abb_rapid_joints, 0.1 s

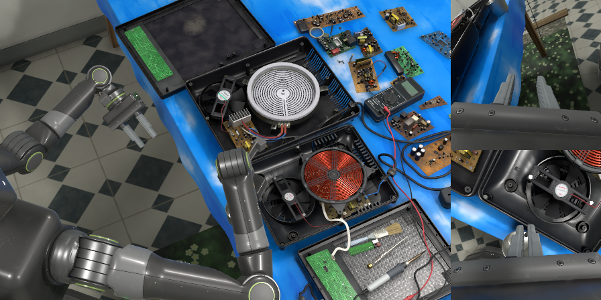R joints 20 67 118 65 -108 39, 459 -449 86, 26 -11 -96, -19 -98 6, 6. L joints 56 -7 43 65 -100 55, 575 -107 3, -38 -80 -46, -60 59 -54, 35. Torso joints 474. Camera -436 -742 1699, 51 20 -83, 34 -94 -2
T_ROB_R: MoveAbsJ [19.9,67.5,117.9,65.3,-107.6,39.2], vmax, fine, tool0;
T_ROB_R: g_MoveTo 5.9;
T_ROB_L: MoveAbsJ [55.6,-7.2,43.4,65.3,-99.6,55.2], vmax, fine, tool0;
T_ROB_L: g_MoveTo 35.0;
Set_torso [474.4];

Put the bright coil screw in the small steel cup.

T_ROB_R: MoveAbsJ [13.0,76.7,122.5,76.4,-97.3,36.7], vmax, fine, tool0;
T_ROB_R: g_MoveTo 0.0;
T_ROB_L: MoveAbsJ [55.6,-7.2,43.3,65.3,-99.6,55.1], vmax, fine, tool0;
